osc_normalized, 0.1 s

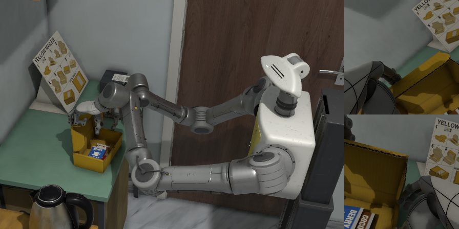R 717 -232 80, 5 34 -94, 95 -31 -6, 45, tips 14 21 134, 27 84 135, 7 79 135, -11 45 66. L 759 -87 172, 9 -1 -100, -99 12 -9, 84, tips 10 -1 134, 26 -102 136, 7 -101 136, -11 -43 71. Base. Camera 273 1370 1347, 9 -81 -58, -98 -16 8

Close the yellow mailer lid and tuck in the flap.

[0.000, 0.000, 0.000, 0.000, 0.000, 0.000, 0.43, 0.000, 0.000, 0.000, 0.000, 0.000, 0.000, 0.000, 0.000, 0.000, 0.000, 0.000, 0.000, -0.051, 0.007, 0.003, 0.001, 0.011, -0.006, -0.62, 0.000, 0.000, 0.000, 0.000, 0.000, 0.000, 0.000, 0.000, 0.000, 0.000, 0.000, 0.000, 0.000, 0.000, 0.000]
